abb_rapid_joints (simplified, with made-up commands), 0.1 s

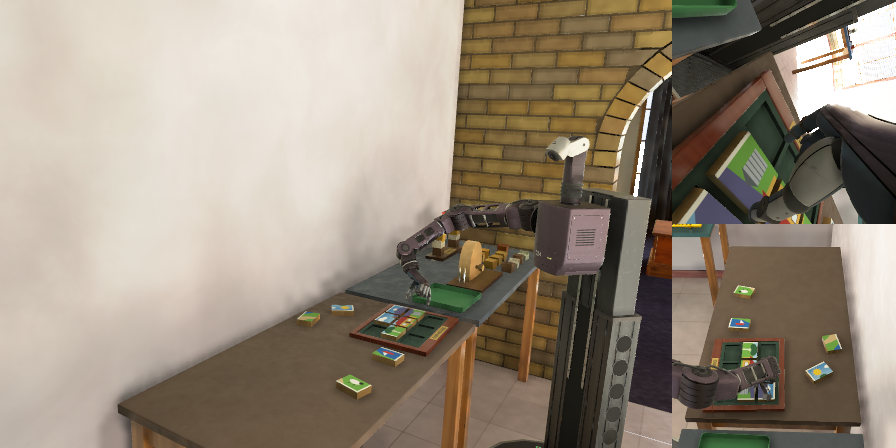R joints 72 64 -102 73 135 -72 -154, 428 -305 71, 32 30 -90, -73 68 -3, 47, tips 13 -1 105, 12 80 105, 5 36 62, -8 34 55, -18 33 50. Torso joints 693. Base. Camera 1154 1486 767, -21 -95 -21, -98 21 3
MoveAbsJ [71.8,63.7,-102.0,73.4,134.8,-72.2,-154.2], v10, fine, tool0;
g_MoveTo 46.8;
Set_thumb [12.5,-1.3,104.8];
Set_index [12.3,80.1,105.2];
Set_middle [5.2,36.2,62.3];
Set_ring [-8.5,34.0,55.2];
Set_little [-18.0,32.8,49.7];
Set_torso [693.0];
Set_base [0.0,0.0,0.0];

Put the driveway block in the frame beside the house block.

MoveAbsJ [71.8,63.5,-102.0,73.2,134.7,-72.2,-154.1], v10, fine, tool0;
g_MoveTo 47.1;
Set_thumb [12.5,-1.2,104.8];
Set_index [12.4,79.5,105.2];
Set_middle [5.2,36.2,62.4];
Set_ring [-8.6,33.5,55.4];
Set_little [-17.8,33.0,49.7];
Set_base [3.7,2.8,-0.5];
